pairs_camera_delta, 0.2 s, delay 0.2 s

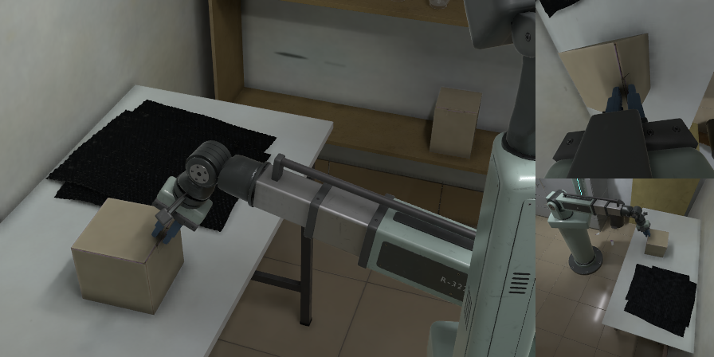R -204 105 1537, -46 60 66, 84 54 9, 15. Camera 1922, -2 -79 -61

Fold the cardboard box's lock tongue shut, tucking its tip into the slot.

position x=+27 y=-32 z=-35 rotation rx=-1.0 ry=+1.7 rz=-2.1 grip=+46
